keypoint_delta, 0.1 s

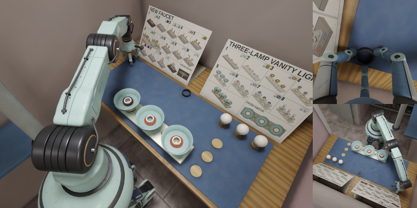R -196 717 856, -1 100 0, -79 -1 -61, 46, tips 0 -31 146, 27 16 146, -27 15 146. Base. Camera 743, -4 82 57, 100 4 0

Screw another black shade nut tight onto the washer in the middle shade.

R500500500487500490512501510t500508498i490494497m510494497 B500500500
